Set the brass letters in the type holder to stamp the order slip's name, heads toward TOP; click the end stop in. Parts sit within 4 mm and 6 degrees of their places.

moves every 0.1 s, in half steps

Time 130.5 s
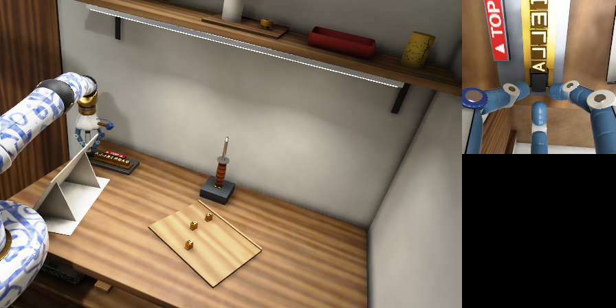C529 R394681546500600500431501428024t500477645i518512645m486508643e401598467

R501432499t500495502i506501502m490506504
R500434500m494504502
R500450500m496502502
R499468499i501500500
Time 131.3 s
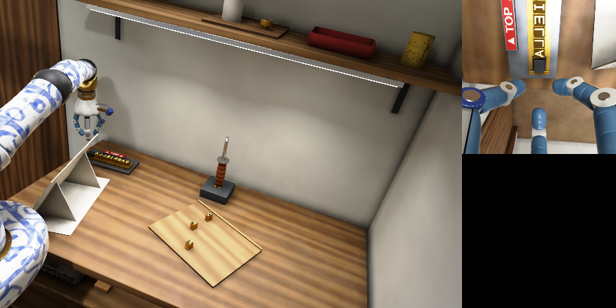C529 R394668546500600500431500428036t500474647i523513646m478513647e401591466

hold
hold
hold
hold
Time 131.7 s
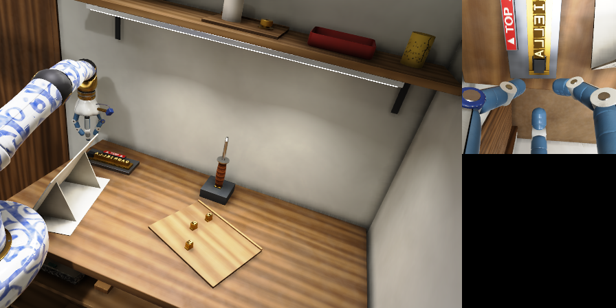C529 R394668546500600500431500428036t500474647i523513646m478513647e401591466

hold
hold
hold
hold
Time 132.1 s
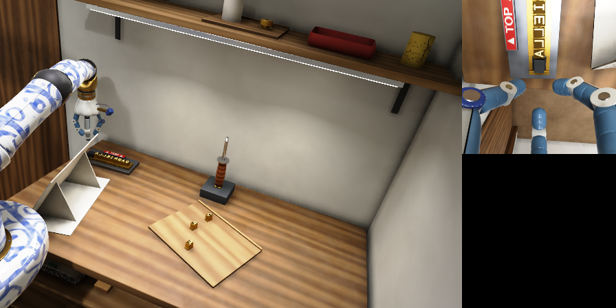C529 R394668546500600500431500428036t500474647i523513646m478513647e401591466

done
